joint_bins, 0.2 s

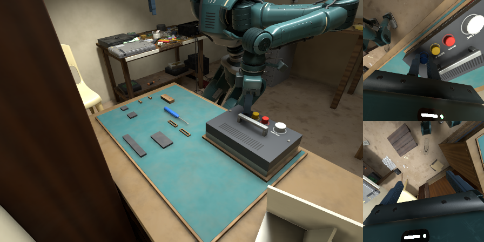R joints 139 52 -109 114 -55 97 -121, 357 -215 307, 0 0 -100, 0 100 0, 110. L joints 81 127 -87 122 -88 84 148, 175 538 101, 1 0 -100, 44 90 0, 19. Torso joints 358. Base. Camera 501 1058 477, -16 -80 -58, -97 24 -6

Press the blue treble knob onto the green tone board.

128 129 128 128 128 128 128 255 128 128 126 128 127 126 128 20 128 128 128 128
